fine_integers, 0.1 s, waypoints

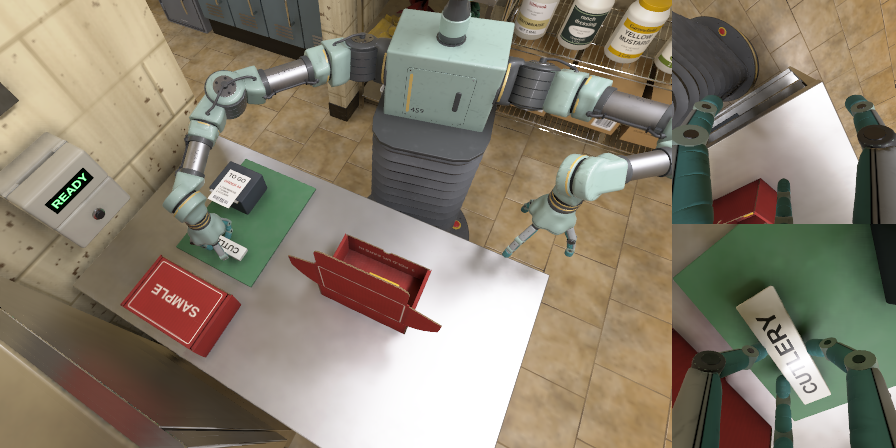R 563 -481 33, 0 0 -100, -35 94 0, 46, tips 0 -29 145, 31 18 146, -25 13 145. L 350 307 130, 4 0 -100, 21 98 1, 142, tips 0 82 147, 71 -41 147, -71 -41 147. Base. Camera 877 39 985, -44 -21 -88, -32 95 -7
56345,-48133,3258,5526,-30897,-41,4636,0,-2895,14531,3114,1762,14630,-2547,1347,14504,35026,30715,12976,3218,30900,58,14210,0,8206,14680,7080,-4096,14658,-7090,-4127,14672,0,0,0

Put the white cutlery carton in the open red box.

56077,-47308,9459,5542,-30988,-22,3199,0,-2467,14374,1890,876,14229,-1867,1711,14400,35026,30716,12978,3214,30870,24,14210,0,8129,14695,7081,-4111,14678,-7088,-4128,14695,-16,84,5
